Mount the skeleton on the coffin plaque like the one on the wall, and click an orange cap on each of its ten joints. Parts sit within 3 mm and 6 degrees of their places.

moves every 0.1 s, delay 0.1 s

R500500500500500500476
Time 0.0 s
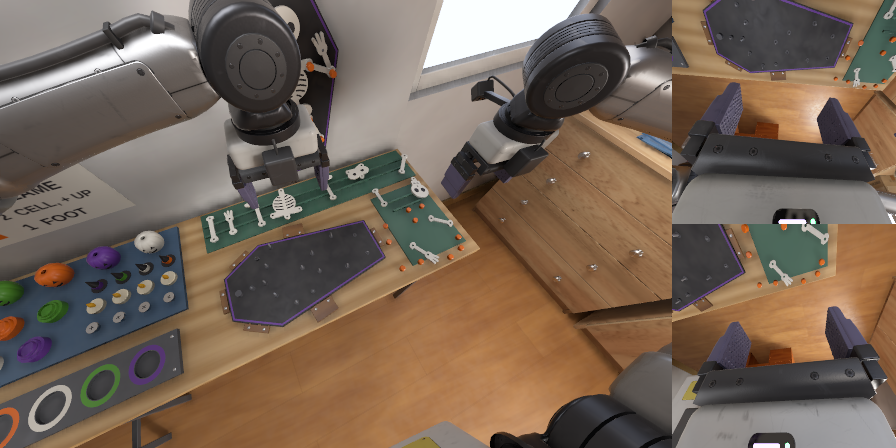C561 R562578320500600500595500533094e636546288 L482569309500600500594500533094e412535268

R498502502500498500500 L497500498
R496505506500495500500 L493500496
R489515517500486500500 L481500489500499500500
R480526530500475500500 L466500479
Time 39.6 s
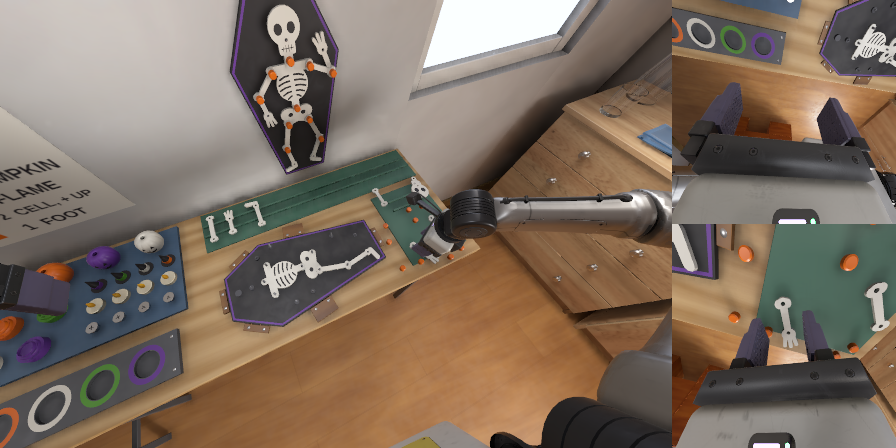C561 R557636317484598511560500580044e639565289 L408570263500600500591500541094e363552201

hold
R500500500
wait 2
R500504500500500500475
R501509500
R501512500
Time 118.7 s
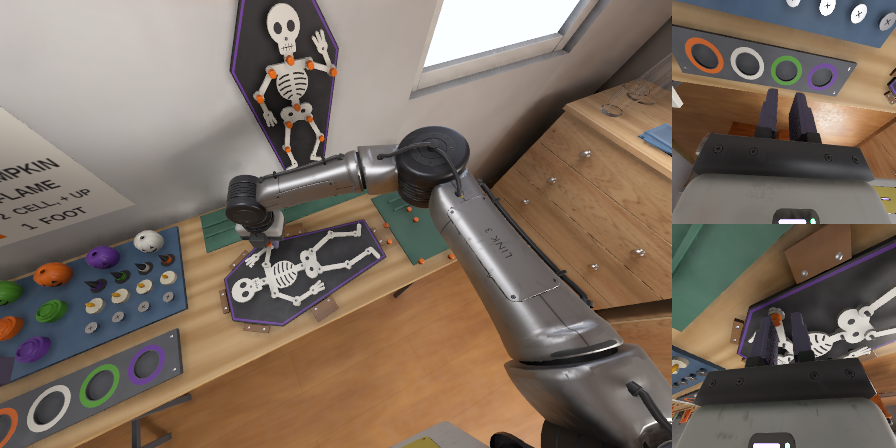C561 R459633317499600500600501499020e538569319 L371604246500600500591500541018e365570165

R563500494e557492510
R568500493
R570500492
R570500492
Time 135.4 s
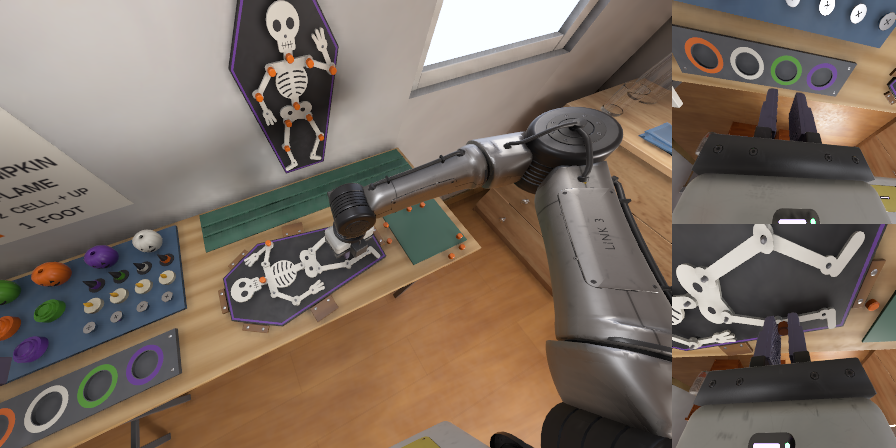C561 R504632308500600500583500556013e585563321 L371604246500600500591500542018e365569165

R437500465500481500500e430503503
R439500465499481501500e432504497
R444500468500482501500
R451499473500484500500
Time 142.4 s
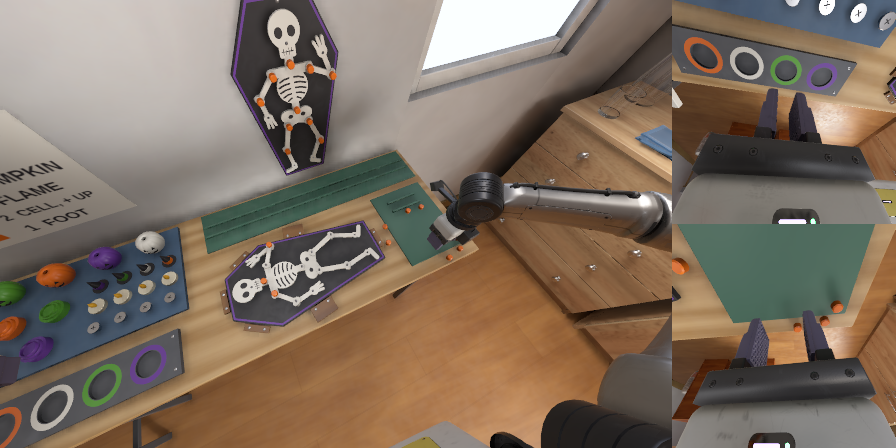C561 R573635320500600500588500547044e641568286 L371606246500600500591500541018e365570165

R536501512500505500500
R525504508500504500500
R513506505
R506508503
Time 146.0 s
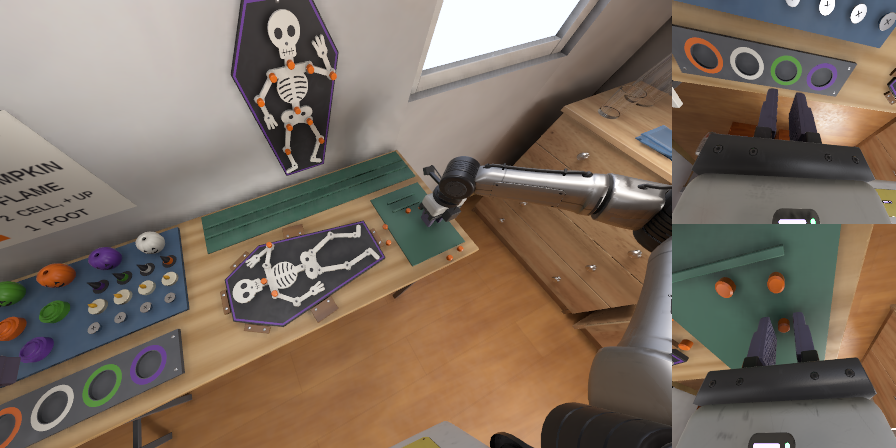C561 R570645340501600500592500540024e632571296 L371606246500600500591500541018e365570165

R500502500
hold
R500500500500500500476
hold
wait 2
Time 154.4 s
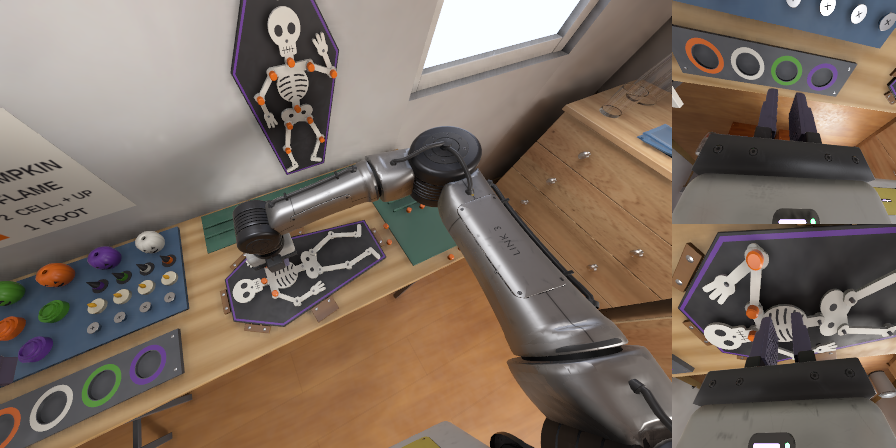C561 R468634304500600502592499540023e546570321 L371605246500600500591500541018e365569165

R574501503
R573500503
R574500503499500499500
R573500504e577496485
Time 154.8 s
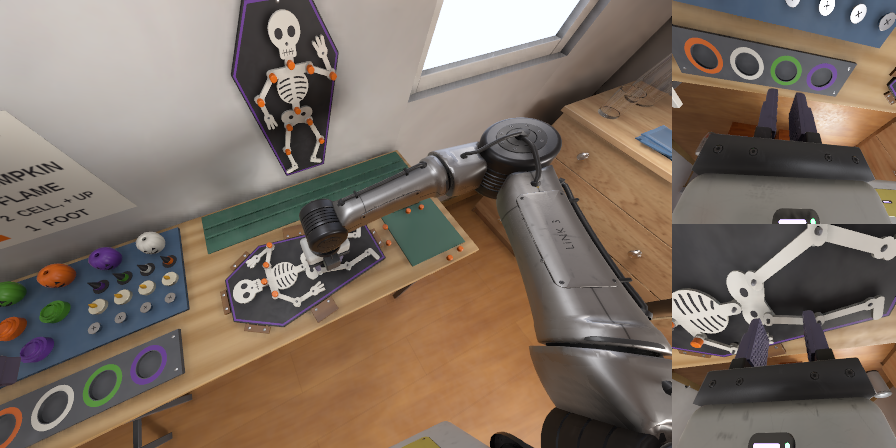C561 R498635305500600502592499540044e575568323 L371606246500600500591500541018e365570165

R574501504e577496477 Le500500500
R573501504499500500500e577497469
R574501503e577500460
R574499503e575500452
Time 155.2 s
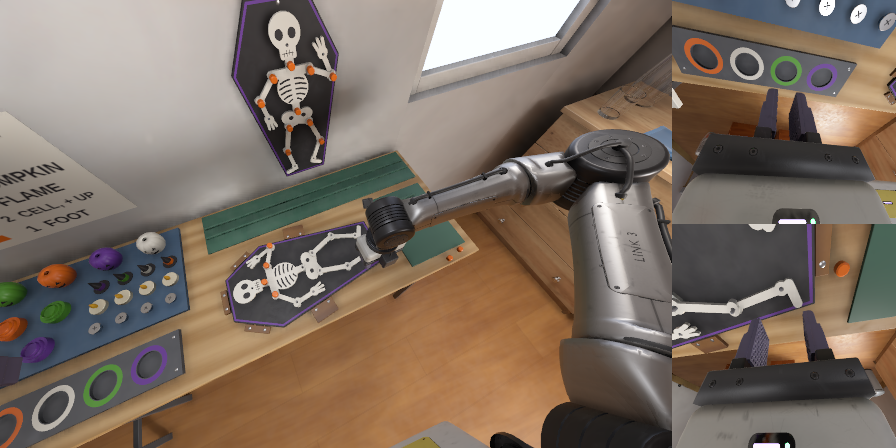C561 R528635307500600501592500540044e607567314 L371606246500600500591500541018e365570165

R573500504e568502446
R571500504
R565501503
R557501503499500499500
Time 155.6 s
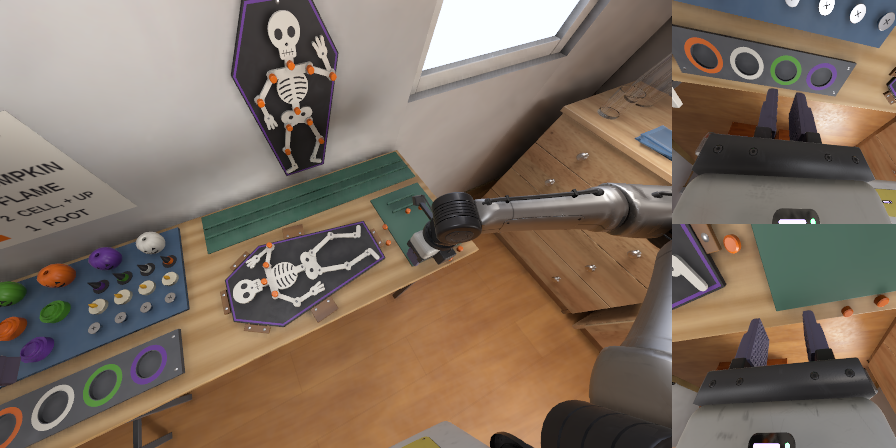C561 R558635308499600501592500540044e636568292 L371606246500600500591500541018e365570165

R544502503
R531505502
R517509501
R508511501
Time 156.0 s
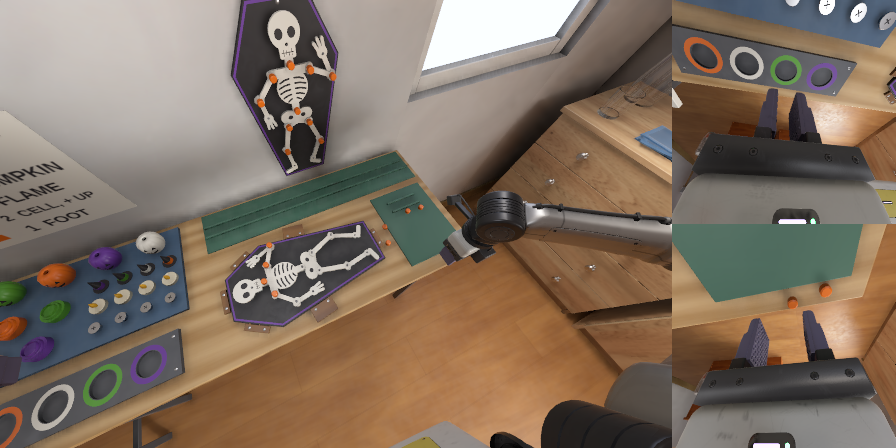C561 R577636309500600500592500540044e648570274 L371607246500600500591500541018e365570165

R503509501
R501506501
hold
R499501500
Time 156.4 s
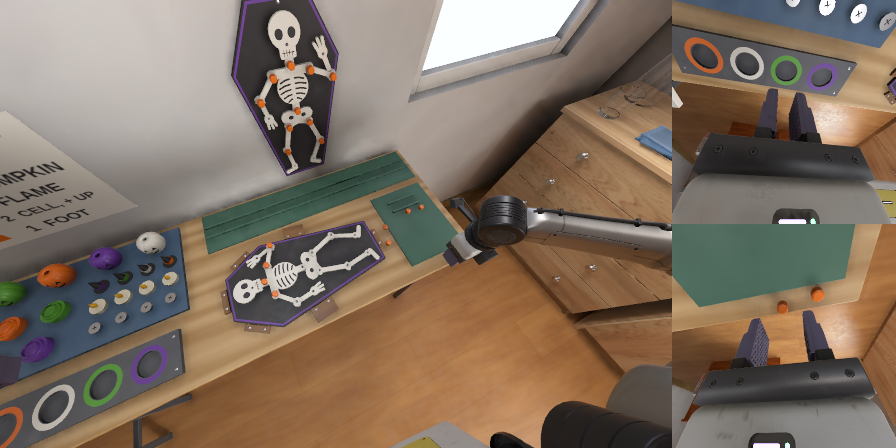C561 R580639309500600500592500540044e649571273 L371606246500600500591500541018e365570165

hold
hold
hold
R500504500500500500480
R500509500
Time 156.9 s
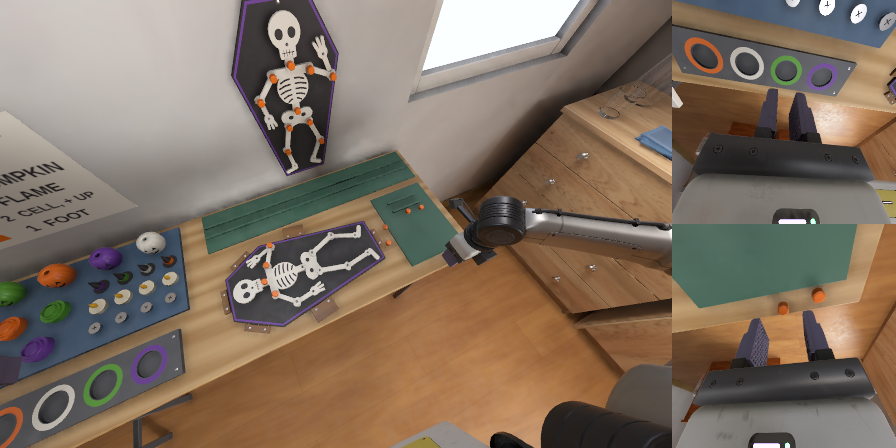C561 R579640309500600500592500540044e649571273 L371607246500600500591500541018e365570165

R499512500
R499513500
R500511501
R500510500
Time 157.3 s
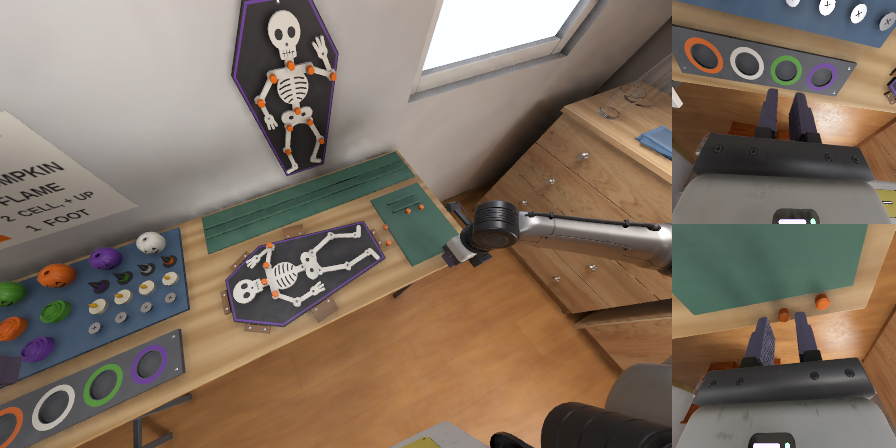C561 R579644310500600500592500540025e648572275 L371606246500600500591500541018e365570165

R500507500
R500504500
hold
hold
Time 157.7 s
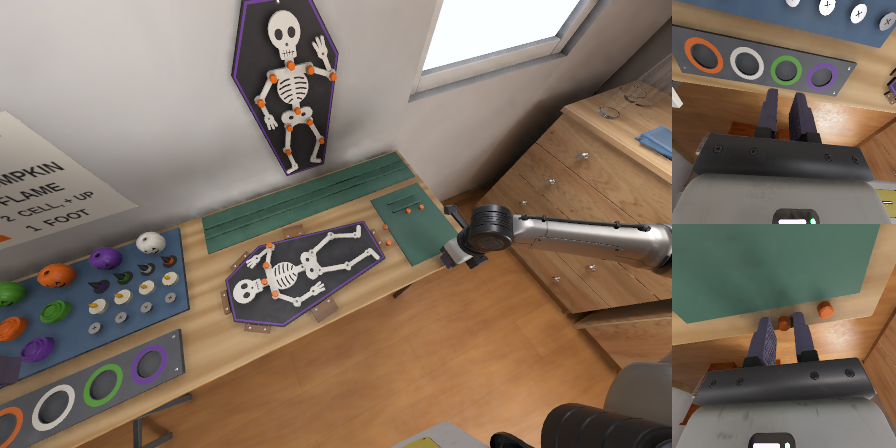C561 R579647310500600500592500540024e647572276 L371606246500600500591500541018e365570165

R500500500500500500476
hold
hold
hold
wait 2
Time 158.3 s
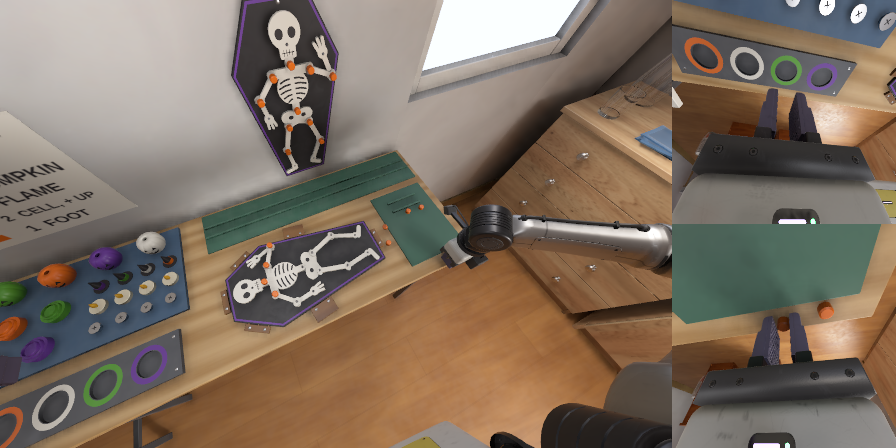C561 R579647310500600500592500540014e647572276 L371607246500600500591500541018e365570165

hold
hold
R500496500
R499491500
R493480498500498500500
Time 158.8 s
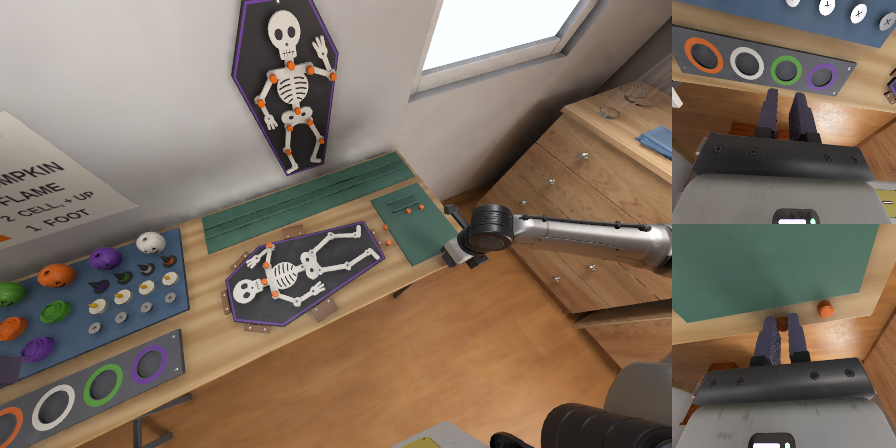C561 R579646310500600500592500540014e648572276 L371606246500600500591500541018e365570165

R483473495500495500500
R465474491500490500500
R449482486500485500500e472490543 Le500501500
R437490483500482500500e458488557
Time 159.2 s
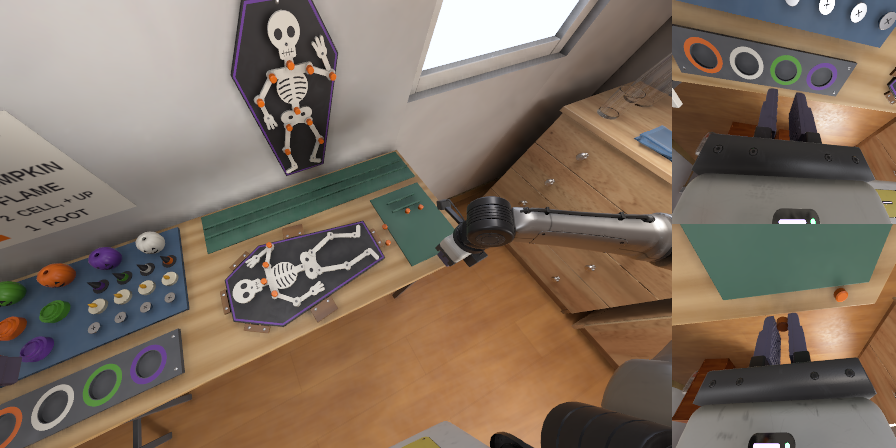C561 R569636307500600500587500549014e645571279 L371607246500600500591500541018e365570165

R433496482500480500500
R431500481499480500500
R431501480499480501500
R431501480499480501500e422499547
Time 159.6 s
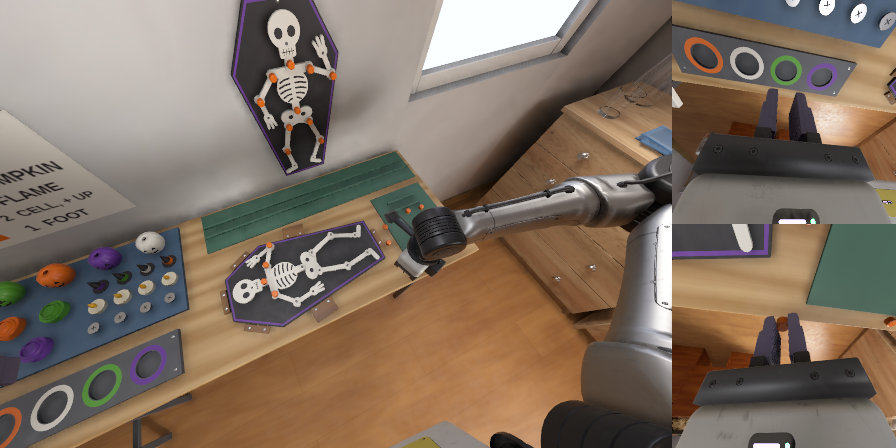C561 R542634299501600500570499571014e624567304 L371606246500600500591500541018e365570165

R431501481500479501500e418499539
R432500482500479501500e418499530 Le500499499
R432499481500480501500e418500521
R432500481500480501500
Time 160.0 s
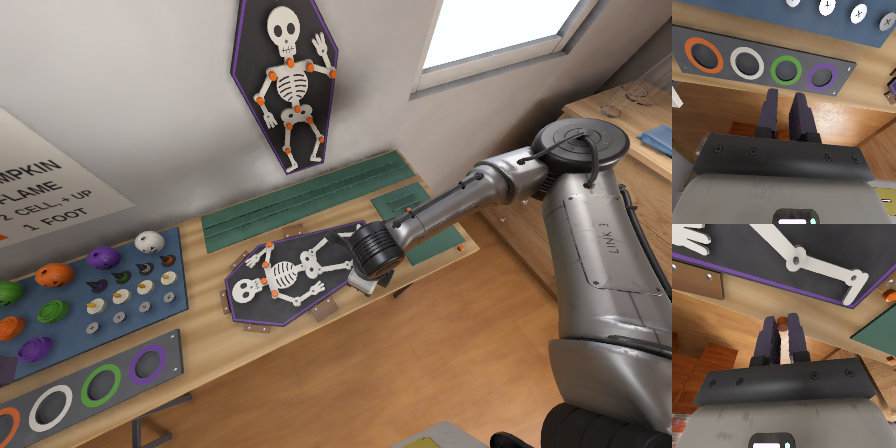C561 R514634291501600500546500589014e590566320 L371606246500600500591500542018e365570165

R435501482499481500500
R441500483499483500500
R450500486500485501500
R462501490500488501500
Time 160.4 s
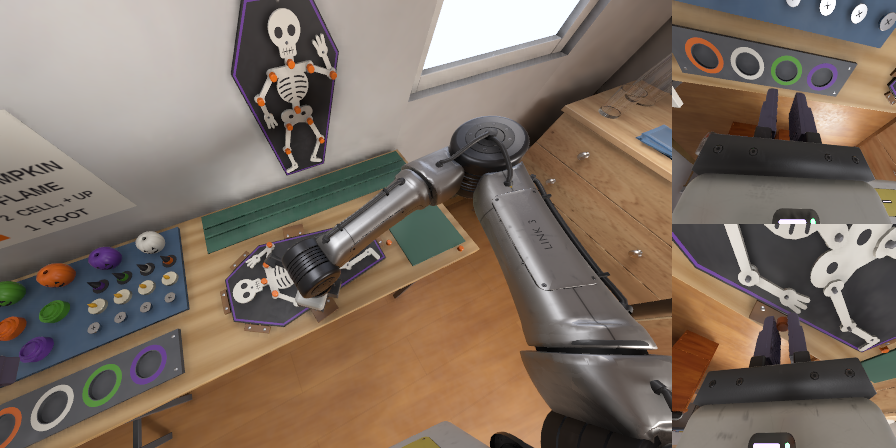C561 R488634283501600500522500598014e559567323 L371606246500600500591500541018e365569165

R474501494500492501500e474500496
R485502497
R493502499500498500500
R498503500500499500500
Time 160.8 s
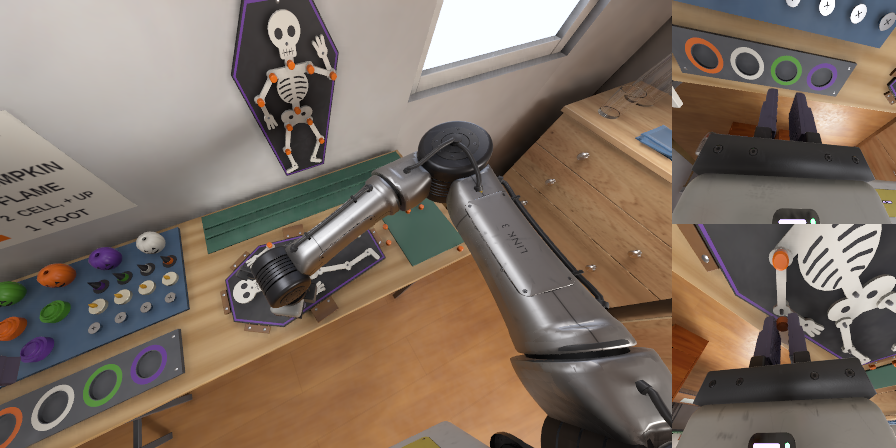C561 R478635281500600500512500599014e546568322 L371606246500600500591500541018e365570165

hold
hold
hold
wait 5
R501502499499500500500
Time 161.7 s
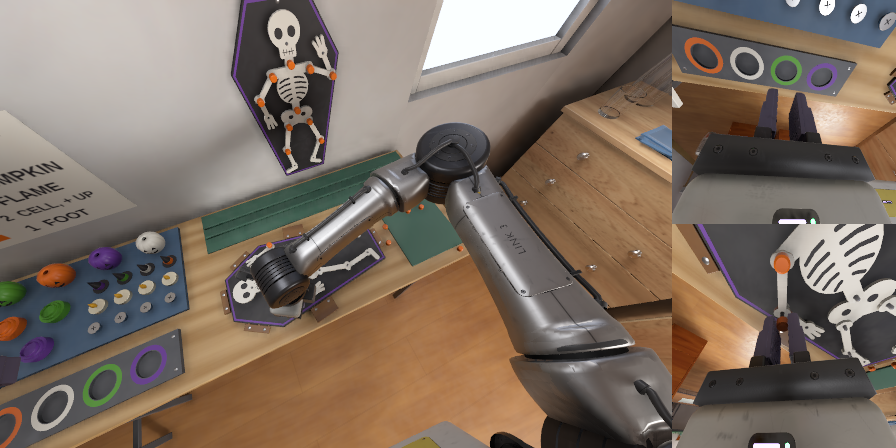C561 R478636281500600500511500599014e546569321 L371606246500600500591500541018e365570165

R501504499498500500500
R501506499
R501507500
R500507500
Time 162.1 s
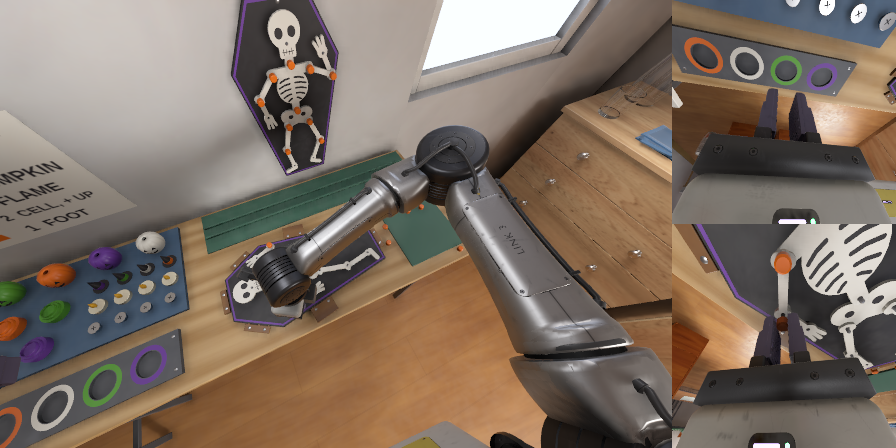C561 R478638281500600498511502599014e546570322 L371606246500600500591500541018e365570165

R500507500
R500506500
R500504500
hold
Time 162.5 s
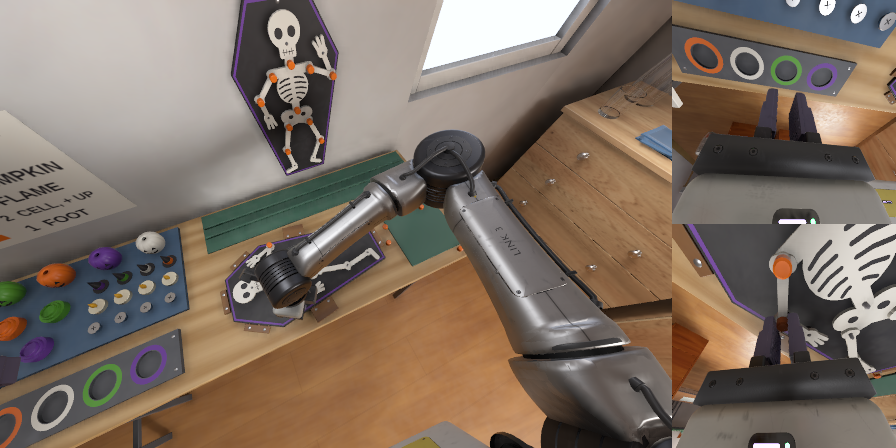C561 R478640281500600498511502599014e546572321 L371606246500600500591500541018e365570165

hold
R500505500
R500507500
R501510500
R500511500
hold
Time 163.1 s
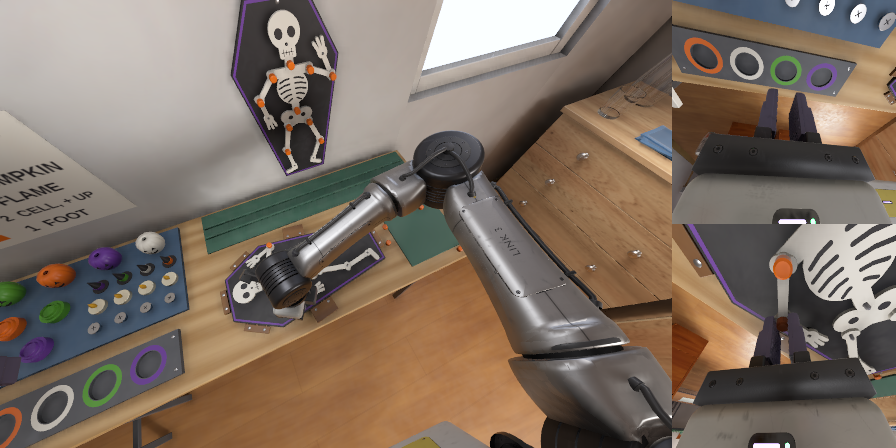C560 R478640281500600498511502599014e546573321 L371606246500600500591500541018e365570165

hold
R501509500
R501506500
R501503500
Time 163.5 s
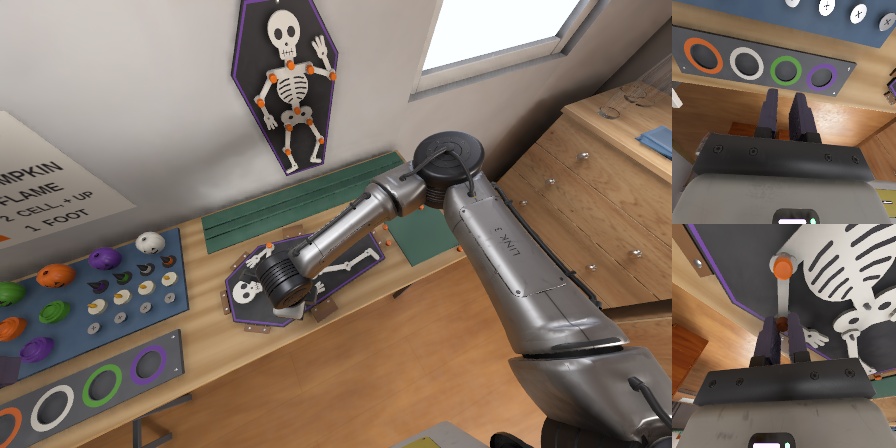C560 R478640280499600498511502599014e546573321 L371606246500600500591500541018e365570165

R501501500
R500500500
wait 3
R501500500500500500510
R501500500500500500507
hold
